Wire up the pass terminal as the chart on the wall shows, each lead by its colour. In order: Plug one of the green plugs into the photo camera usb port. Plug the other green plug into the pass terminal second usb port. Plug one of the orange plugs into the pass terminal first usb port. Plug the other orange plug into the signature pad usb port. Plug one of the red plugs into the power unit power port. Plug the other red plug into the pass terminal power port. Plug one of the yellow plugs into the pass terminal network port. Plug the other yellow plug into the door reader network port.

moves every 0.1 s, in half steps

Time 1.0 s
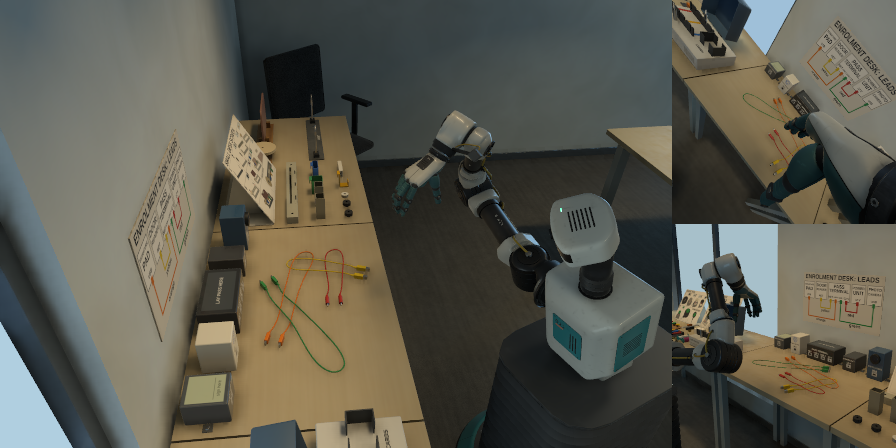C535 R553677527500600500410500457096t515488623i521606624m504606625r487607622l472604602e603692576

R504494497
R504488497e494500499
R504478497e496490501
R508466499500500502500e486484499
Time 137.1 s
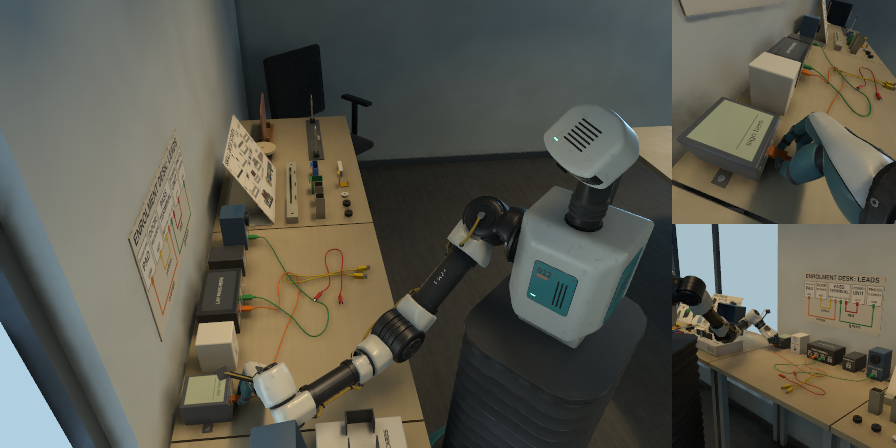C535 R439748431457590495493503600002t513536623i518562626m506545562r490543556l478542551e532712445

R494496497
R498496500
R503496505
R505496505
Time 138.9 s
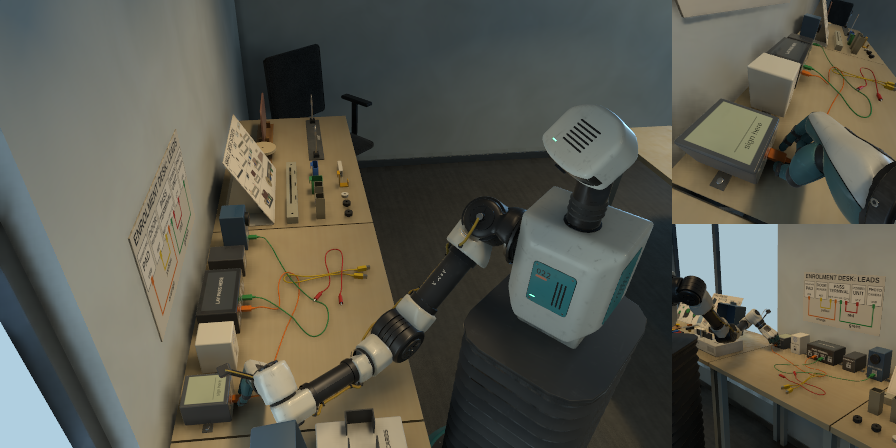C535 R439748432457590494493503600010t513529624i515564626m506545562r490543556l478542551e533713447

R506478503t502495500i500504499m500499504r500499504l500499503
R511470508t502499500m500499508r500498507l501498506
R518466514m500500504l500499504
R526466523r500500504
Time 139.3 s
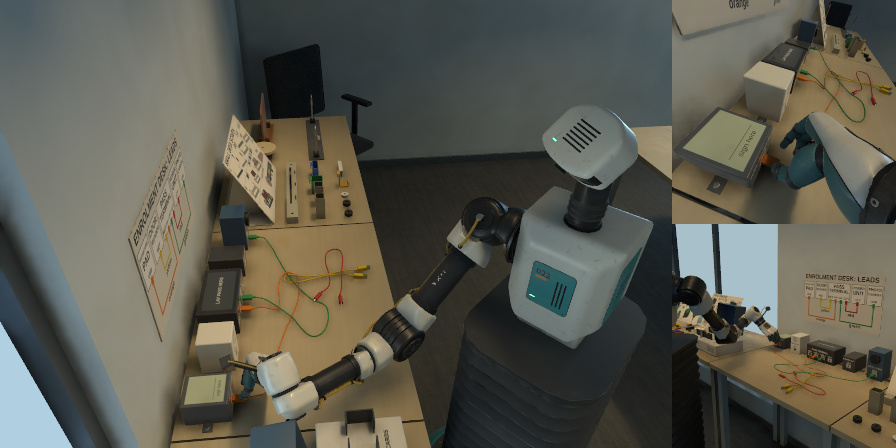C535 R441742434457590494493503600013t515527624i515567625m506543570r490541563l479540557e533714448

R531468528i500499500m500500502r500500502l500500502
R522480521m500500502r500500502
R511490508500500500500m500500502l500500502
Rm500500502r500500502
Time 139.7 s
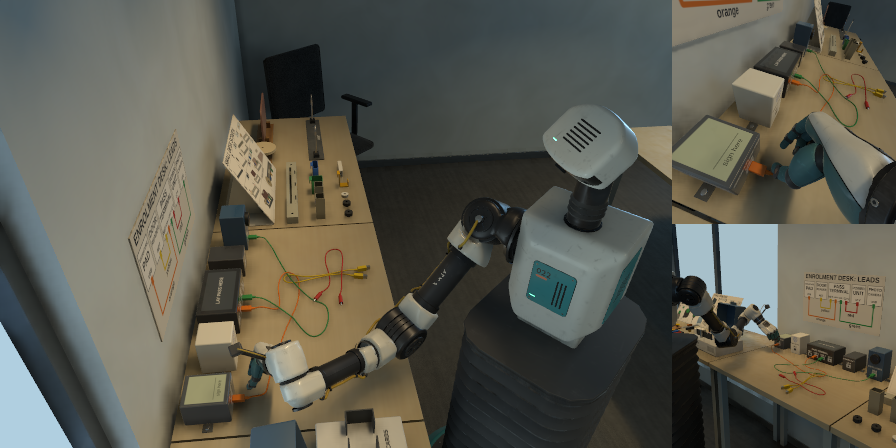C535 R445739438457590494493504600013t515527624i515567625m507543571r490541565l478540559e535718452

Rm500500502
Rm500500502l501500501
Rm500501502
Rr500499500
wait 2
Rt500496501i499506501
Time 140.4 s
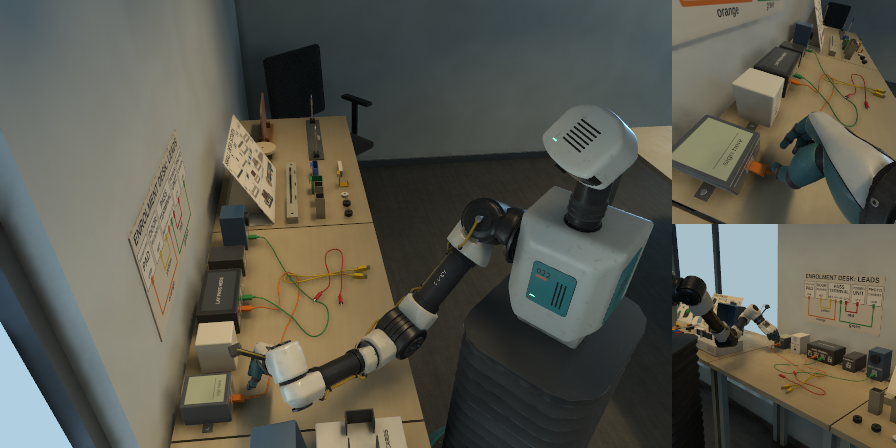C535 R445739438457590494493503600013t515527624i515567625m507544574r490540566l479539560e535718452

Rt500484503i499518503
Rt500471501i499531500
Rt501467498i501532497
Rt501475496i501522496
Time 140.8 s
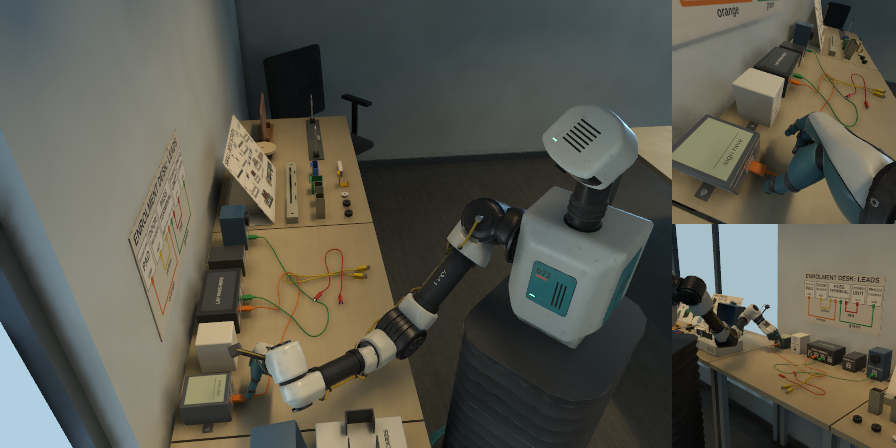C535 R445739438457590494493503600060t515497625i515599625m507544574r490540566l479539560e535718452

hold
hold
hold
hold
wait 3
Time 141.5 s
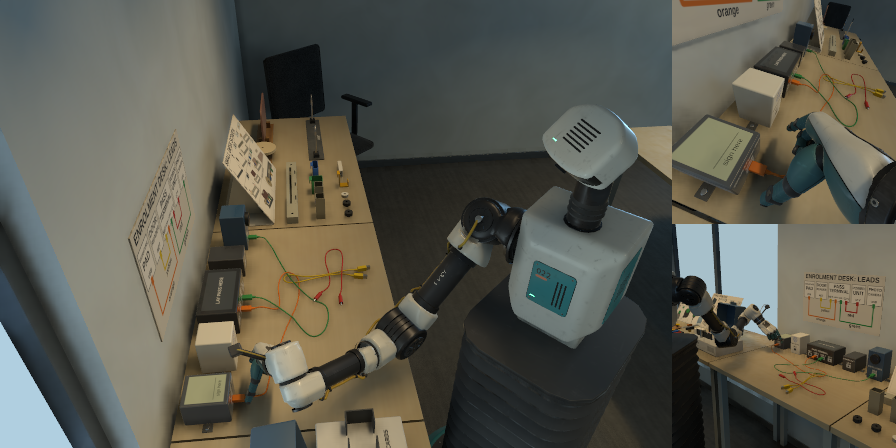C535 R445739438457590494493503600072t515488623i515606624m507544574r490540566l479539560e535718452

R514492501500490500500t500508502i500496502
R528488503500478502500t500516500i500488502
R536490505500472502500t500517498i500489502
R536492505500470500500t500513494i500490500
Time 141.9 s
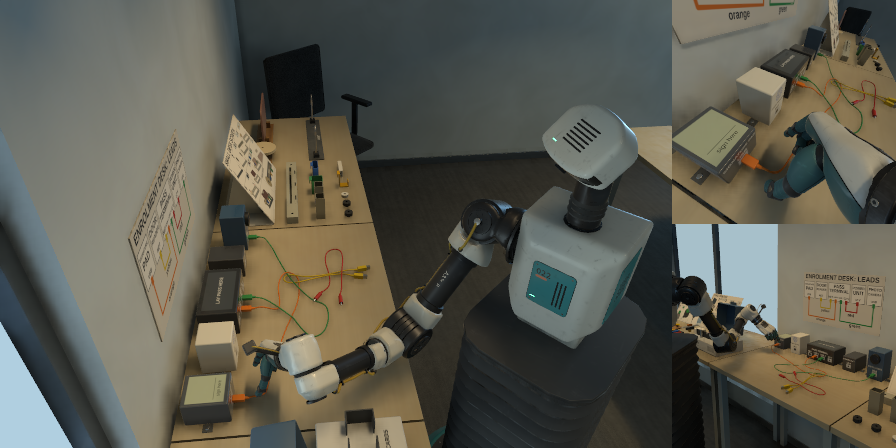C535 R450738438458590487477504597049t516504623i515592627m507544574r490540566l479539560e540722457

R536496503502468500500t500511487
R536498503502468502500t500510486
R536500503500468502500t501512488i500494489
R536502505500468502500t501513494i500490484
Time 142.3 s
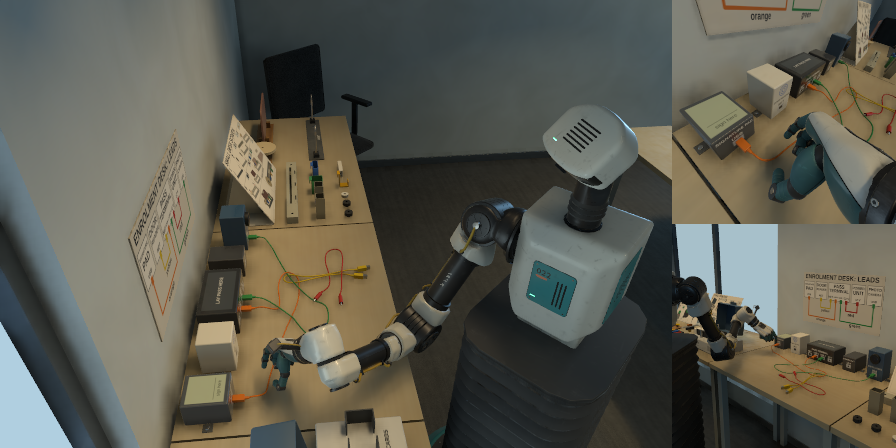C535 R458738438461589478455503589031t516518608i515585621m507544574r490540566l479539560e547728466

R536506505500470500500t501508497i501489483
R532508504500474500500i501491490
R520504502500484500500t500503500i501490497
Rt500505500i501489499
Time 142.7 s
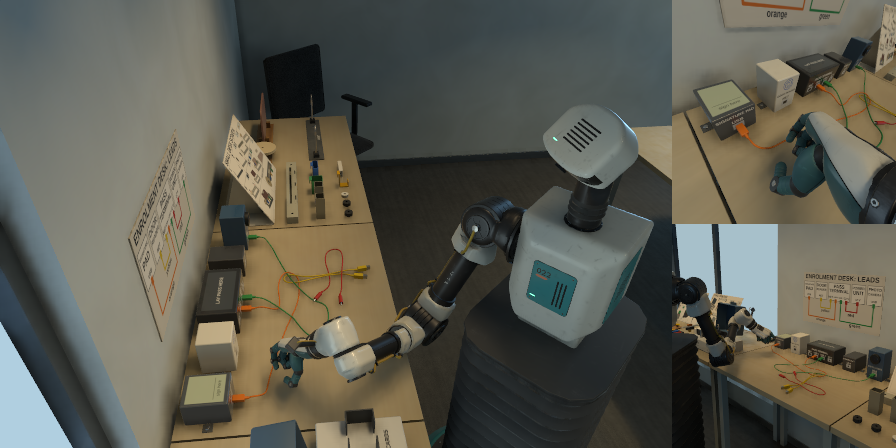C535 R463740439465589472442502581018t517525606i517572608m507544574r490540566l479539560e553731474

Rt499497500i500499499
Rt500501499i500498498m500500498r500501498l500500498
Rt501500500i500497500m499500500r499500500l500499500
Ri500496501
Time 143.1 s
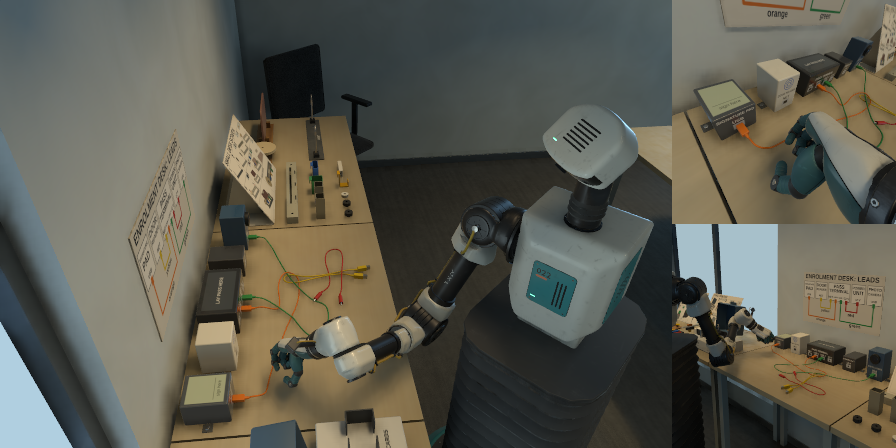C535 R463740439465589472442503581014t517526606i517568607m506544573r490540565l479539559e553731474

Rt501503500i500496501m500500501r500500501l500500501
Rt500503499i500498499m501500500r500500499
Rt500501500r500501500 B499499500
Rt500503499i501495498m500500498r500500498l500500498 B496496500
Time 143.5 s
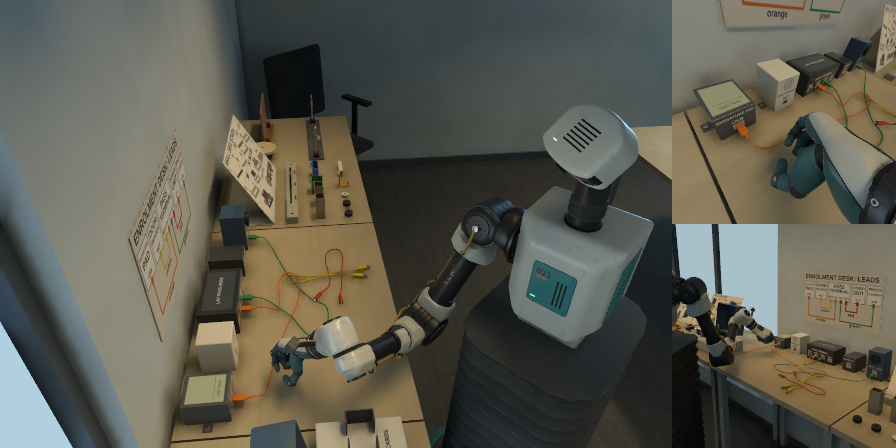C535 R463740439465590472442502581011t517529606i518565607m507544574r490540566l479539559e553731474

Rt500499500i500499500m499500500r500500501l500499500 B491492500
Rt500503499i500496499m499500499r500500498l500500499 B487488500
Rt500499501i499502502m500500502r500500501l500500501 B483484500
B478480499
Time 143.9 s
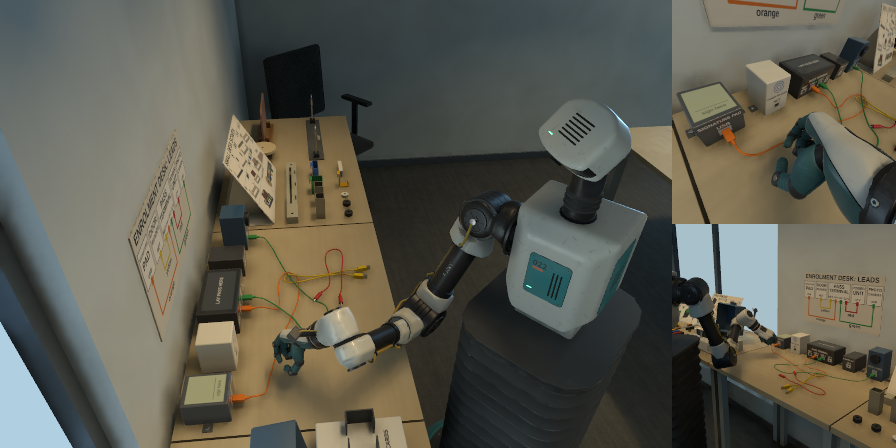C535 R463740447465589472442503581008t517530606i518563607m506544573r490540565l478539559e554731482

B474476499
Ri500501500 B471473500
B468470500
B466469499
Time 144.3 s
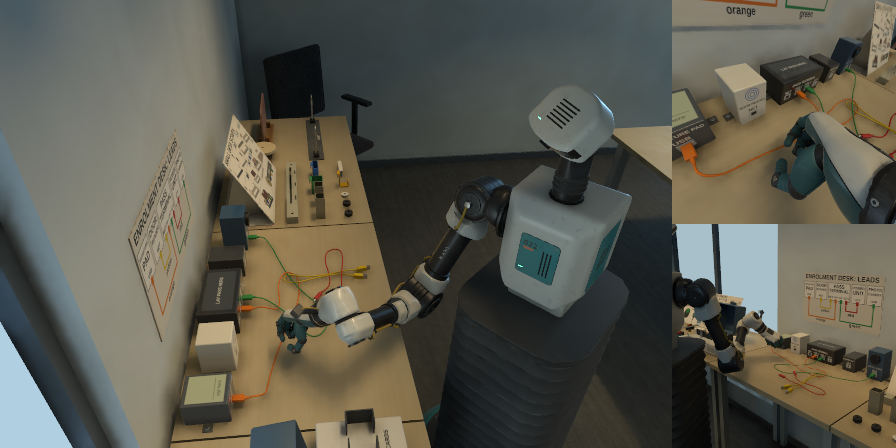C535 R464740465465590472442502581010t517529606i518565608m506544575r490540566l478539559e554731498

B464467499
B464466499
B463465499
B462465499
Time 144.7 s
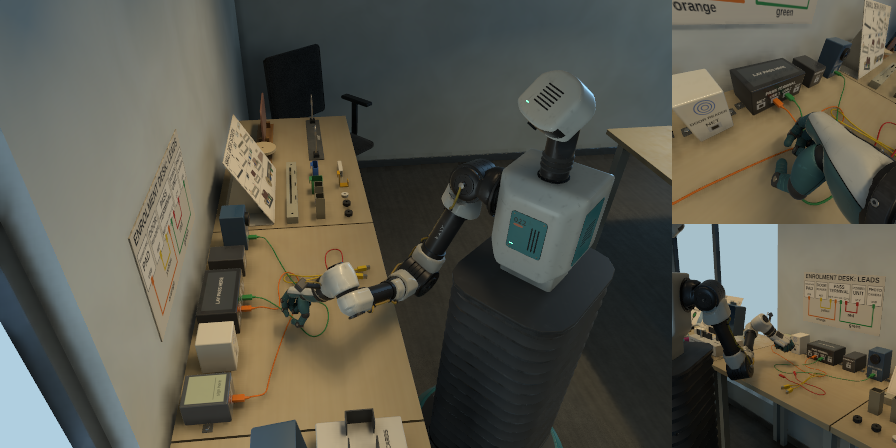C535 R465740487465590472442503582010t517529606i518565608m506544575r490540566l478539559e555731520

B463466500
B464467500
B466468499
B468470499
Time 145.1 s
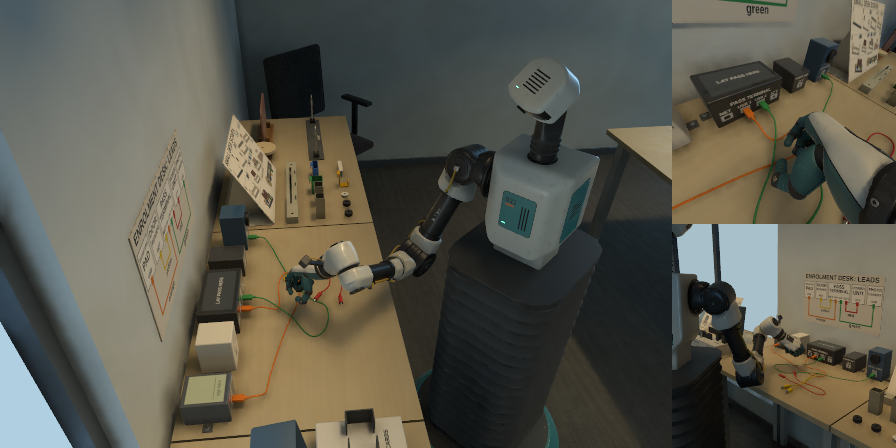C535 R466740508465589472442503582010t517529606i518565608m506544575r490540566l478539559e557731540

B470472499
B474476500
B478479500
B482483500
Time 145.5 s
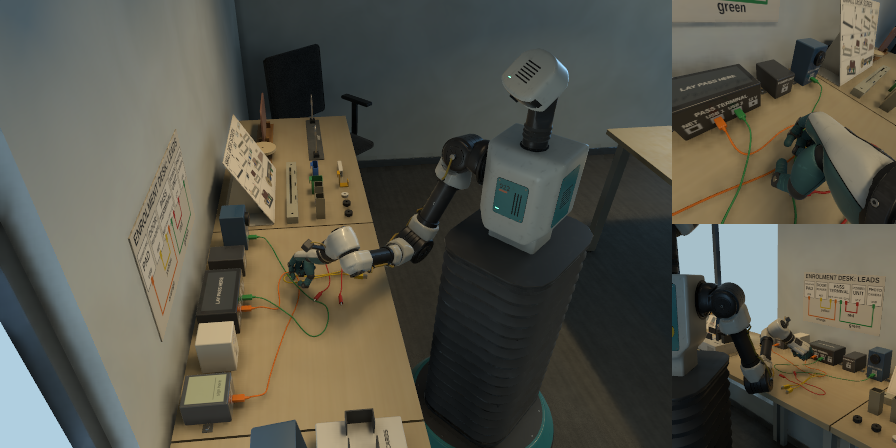C535 R467740523465589472442503582010t517529606i518565608m506544575r490540566l478539559e557731556

B486487500
R500498498 B491492500
B495496499
hold
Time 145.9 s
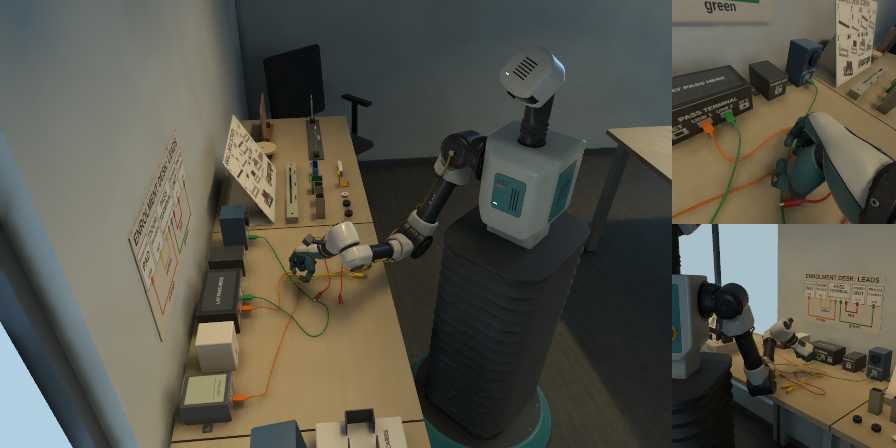C535 R467740528465589472442503582010t517529606i518565608m506544575r490540566l478539559e558731562

hold
hold
hold
hold
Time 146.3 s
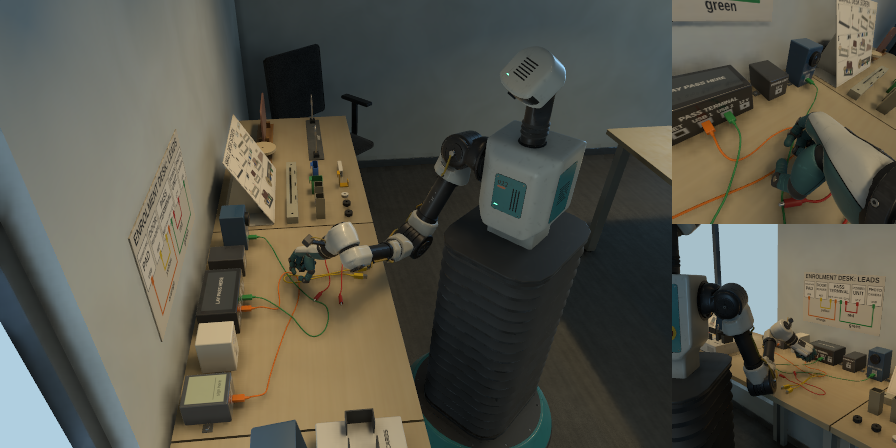C535 R467740528465589473443503582010t517529606i518565608m506544575r490540566l478539559e558731563

hold
hold
R504496499500498500500
R518494499500486500500
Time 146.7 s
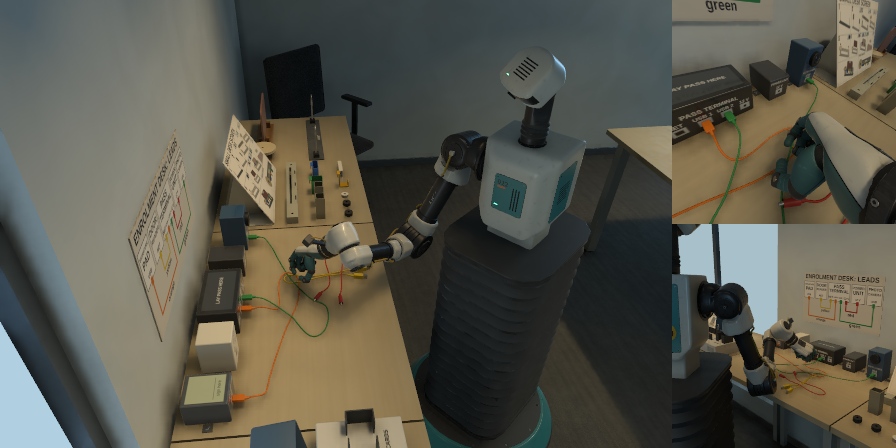C535 R467740528465590472441503581010t517529606i518565608m506544575r490540566l478539559e558731563

R532494502500474502500
R538498503500466502500
R540502503500462502500
R540504501500462502500
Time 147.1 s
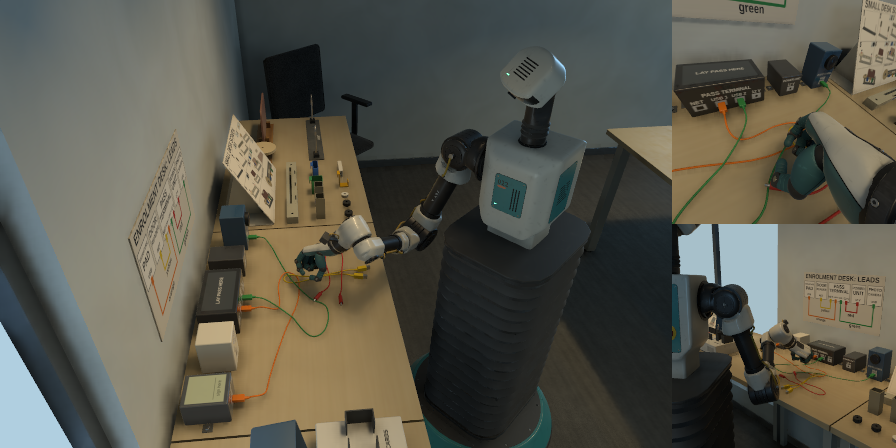C535 R475741528472589464423502564010t517529606i518565608m506544575r490540566l478539559e563733574

R540506501500462502500
R542506502500462500500
R542508502500462500500
R541510499500462502500
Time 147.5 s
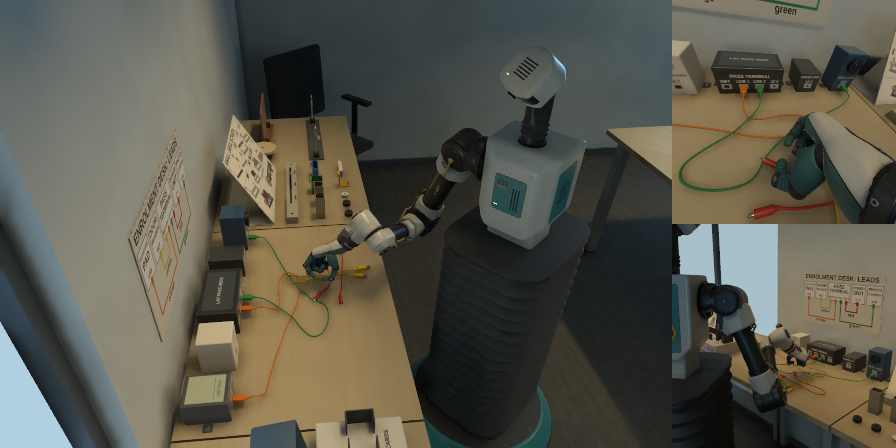C535 R484743528483589458408501540010t517529606i518565608m506544575r490540566l478539559e568730590

R541510499498462502500
R541512499498460502500
R541514499498462500500
R539516499500462500500
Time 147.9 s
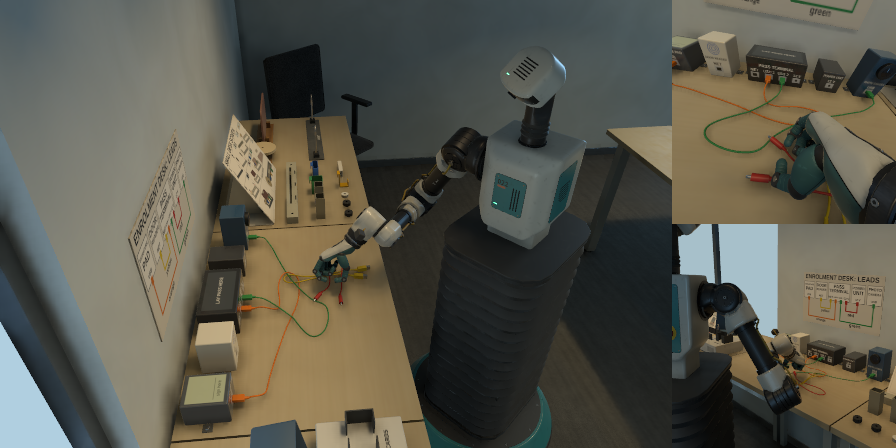C535 R493746528495589454401501513010t517529606i518565608m506544575r490540566l478539559e570722607

R537518499500462502500
R531522500498470502500
R523522498498480500500
R513514498
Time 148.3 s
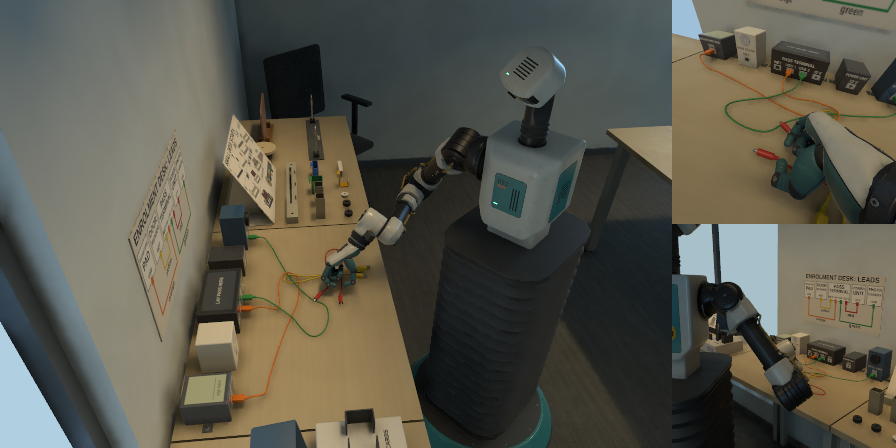C535 R499751528503588453400500493010t517529606i518565608m506544575r490540566l478539559e569714618

hold
hold
hold
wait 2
R501498496
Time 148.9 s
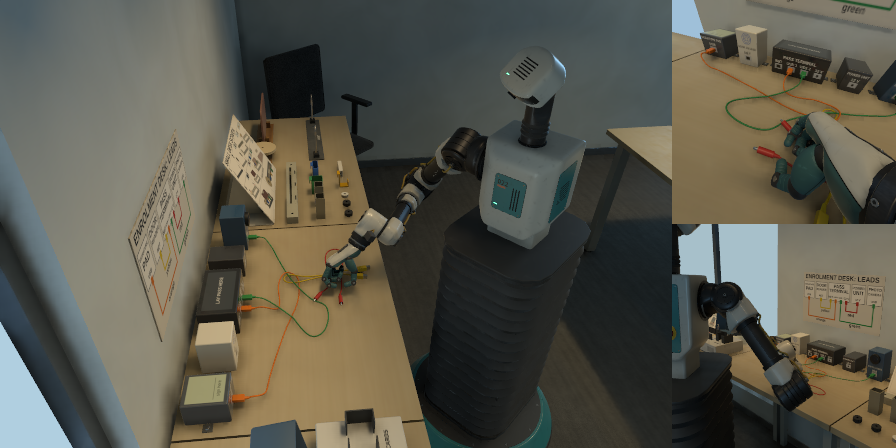C535 R499751528503588453400500493010t517529606i518565608m506544575r490540566l478539559e569713618

R499500496
hold
hold
hold
R501508482500498500500
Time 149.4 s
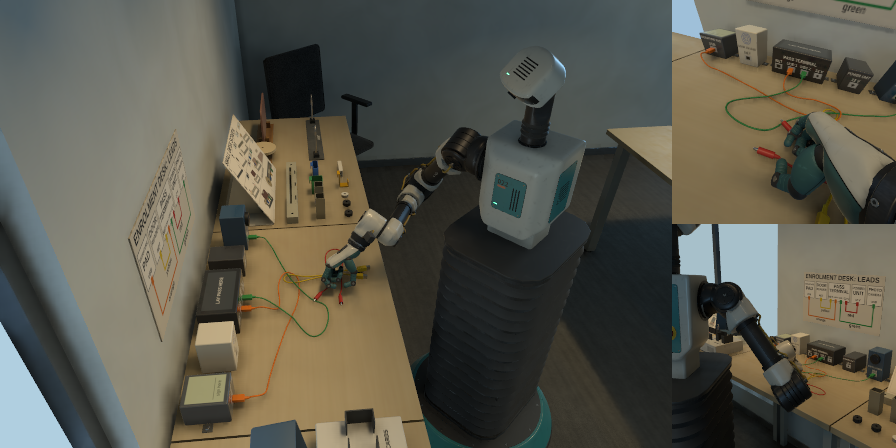C535 R499752527503588453400500493010t517529606i518565608m506544575r490540566l478539559e570714617

R502520466
R503524464502498500500
R503524474
R500518488
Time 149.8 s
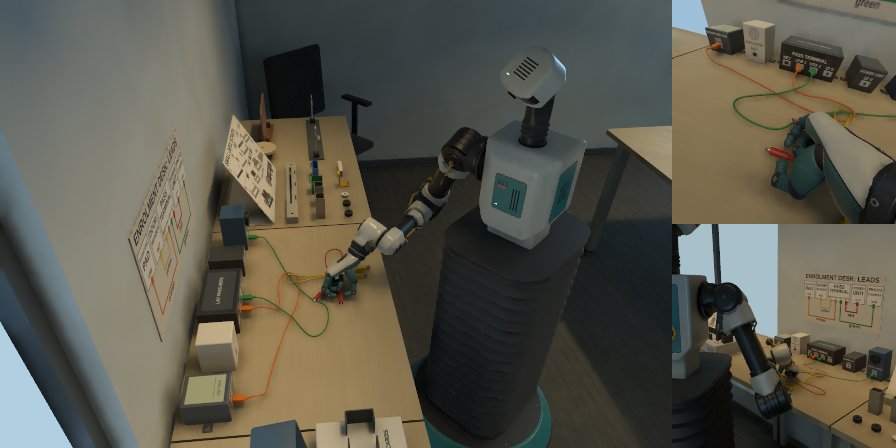C535 R499757521504589454400500491010t517529606i518565608m506544575r490540566l478539559e577725604

R501512496
R500504500
hold
hold
Rt500505500i501495500
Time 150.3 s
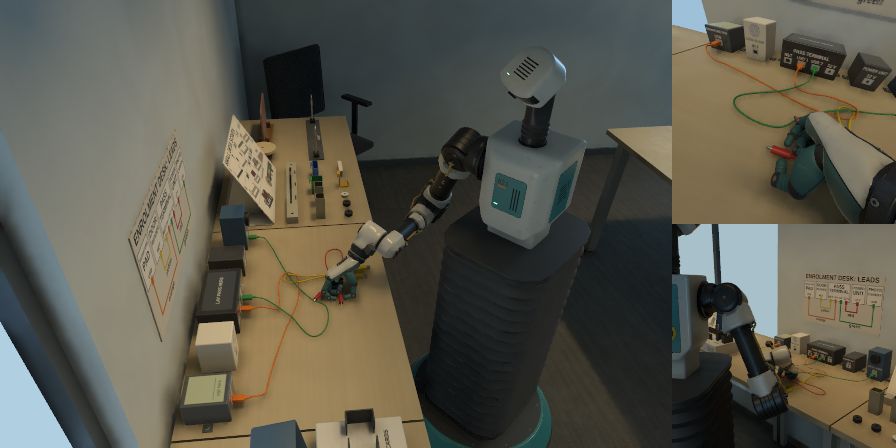C535 R499758521504589454400500491010t518529606i518565608m506544575r490540566l478539559e578726603

hold
hold
Ri500495500
Ri500495500
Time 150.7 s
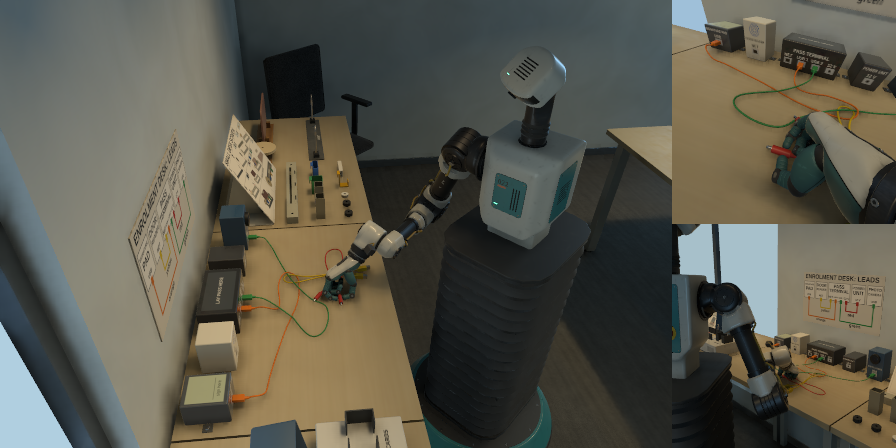C535 R499758521504589454400500492003t518533606i519560608m506544575r490540566l478539559e578726603

Rt499501500
Rt499499499i500499499
Rt500503498i501497498m500500498r500500498l501500499
Rt500506497i501495497m500500497r500500497l501500497
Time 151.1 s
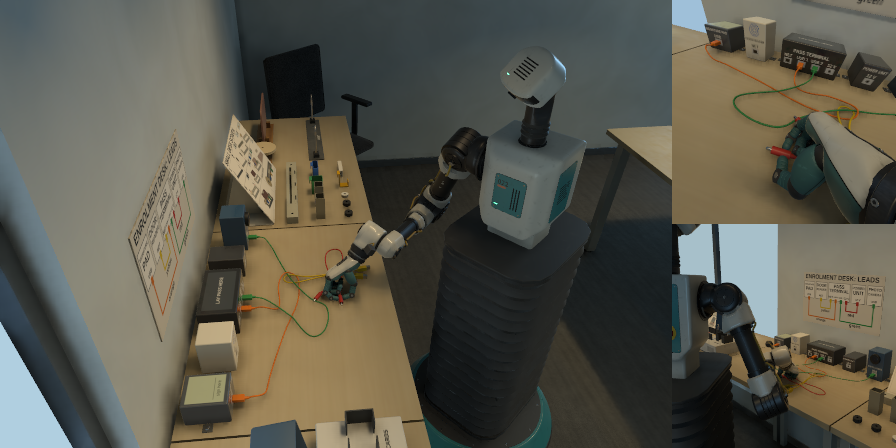C535 R499758521504589454400500492002t518533606i519557607m506544574r490540566l478539559e578726603

hold
Ri501494498m500500497r500500497
Rt500503499i500496499m500500497r500500497l501501498
Rt500502500i500497500m500500497l501501498
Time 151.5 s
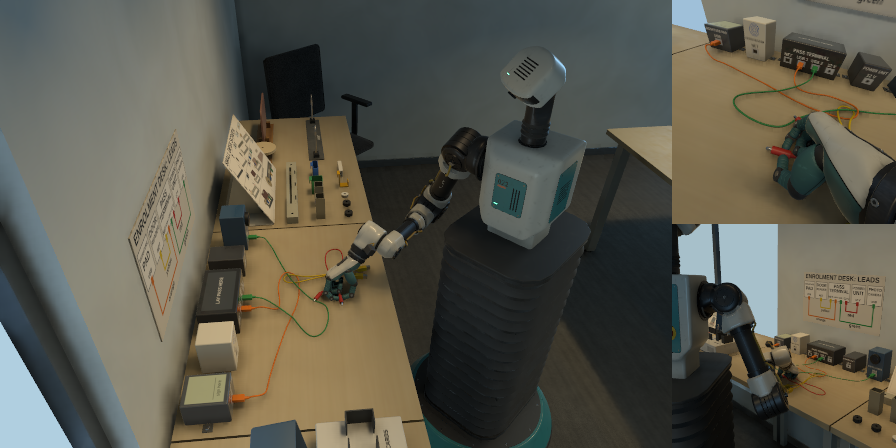C535 R499758521504589454400500492001t518534605i519557607m506544570r490540562l479539556e578726603

Rt500503499i500497499m500500497r500500497l500500498
Rt501504498i501496498m500500497l500500498
R500498500500502500500t501505497i501495497m500500497r500501497l500500498
R489486506500508500500t501506497i501494497m500500497l500501498
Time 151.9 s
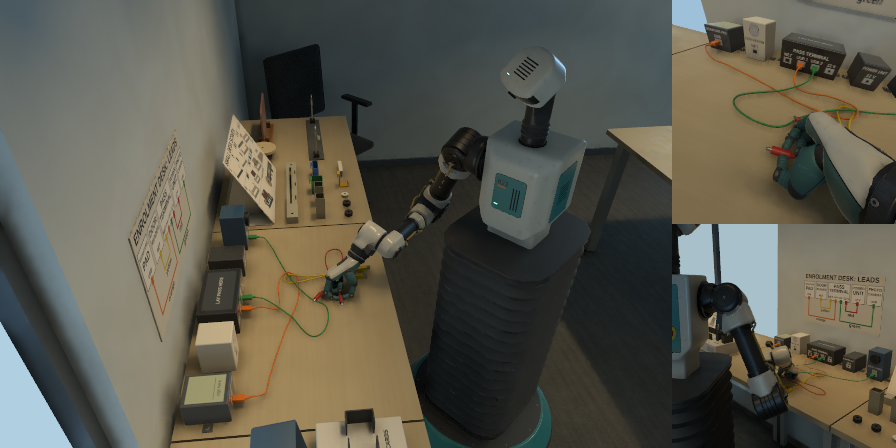C535 R499758521503589454400500492001t518535606i519557607m507544567r490540559l479540553e578726603

R477472514500516500500t500505498m500500497r500501498l500501498
R468468521500528500500t500502499i501497499r500501498
R463476524500536500500m500501499r499501499l500501499
R461480525500538500500r499502500l500501500
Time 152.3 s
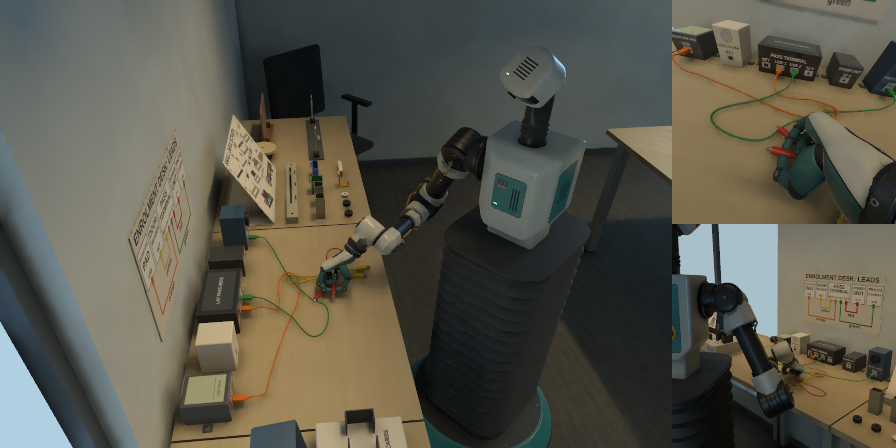C535 R492753526495588453401500511001t518534606i519557608m507544564r490541557l478541552e574725604

R460484527500536500500t500504499i500496498
R458488527502536502500t500503499r500501500
R458490529502538502500t500502499i500497498
R458490527500538500500t501503498
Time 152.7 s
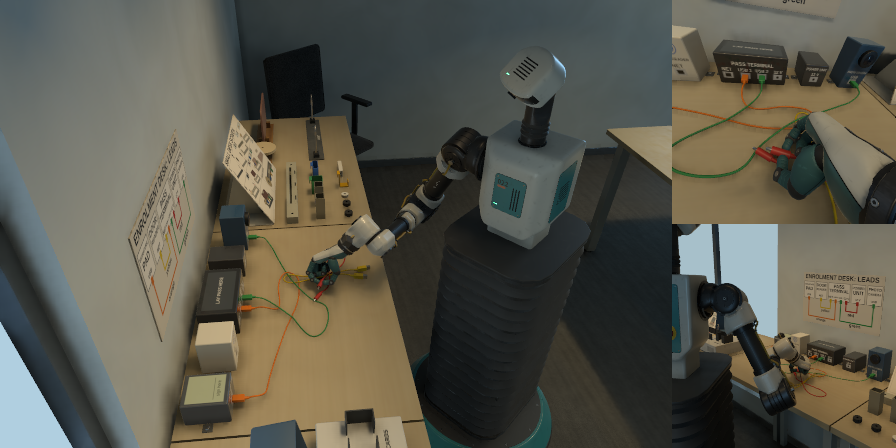C535 R483751533483588457407500537002t518534606i518557608m507545564r490543557l478542552e570725602

R456490527500538500500
R456492527502538500500m500500501
R456494527502538500500t500503499
R456494527500538500500r500500501
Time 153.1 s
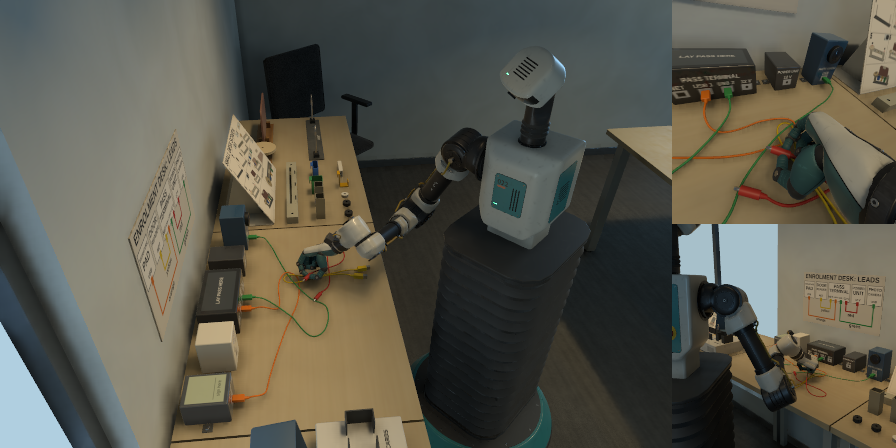C535 R473750539471588463421500561001t518534606i518557608m507545564r490543557l478542552e564727595

R456494527500538500500t500502499l501499501
R456494529502538500500
R454494528502538500500t500503499
R455496526502538500500
